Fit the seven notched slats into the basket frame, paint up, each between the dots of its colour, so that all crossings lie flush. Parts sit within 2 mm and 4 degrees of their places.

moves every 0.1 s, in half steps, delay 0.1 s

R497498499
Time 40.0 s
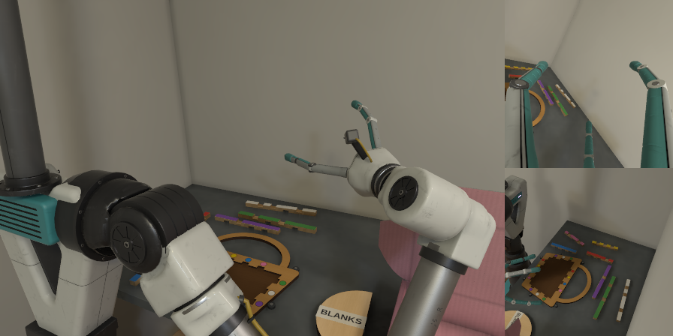C522 R538564430481507598598494519175t500404700i583548700m417548700e517637332

R496492498
R496478498e500490514
R495456496502500499500e500474523
R493438497e502456527
R494428499e508444521
R497434499e506442513
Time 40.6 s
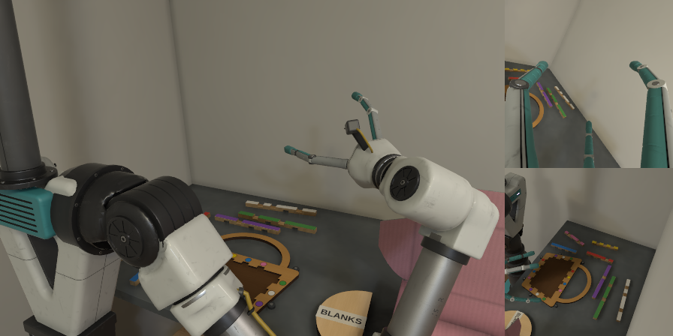C522 R538559429481506598598494519175t500404700i583548700m417548700e518633335

R498438501e504444510
R498446501e498448508
R497450502e494452506
R497464502e487462506
Re489478505
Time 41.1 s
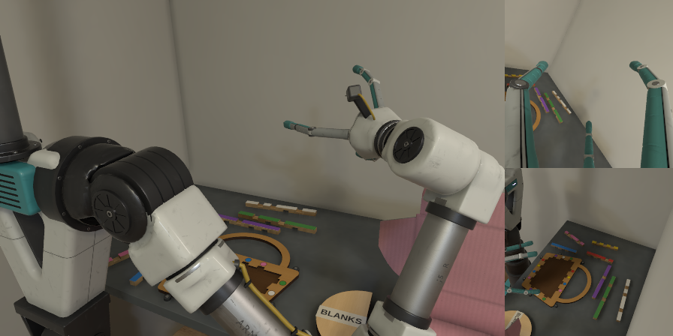C522 R538547430481507598598494519175t500404700i583548700m417548700e519622337

R497492499498500501500
hold
hold
hold
hold
